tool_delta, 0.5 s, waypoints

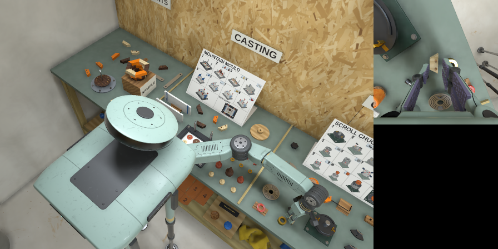R 558 1260 416, 0 100 0, -94 0 -35, 30. Base. Camera 1318, 4 81 59, 100 -5 0

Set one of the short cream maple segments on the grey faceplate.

R500492516500500501500 B500500500
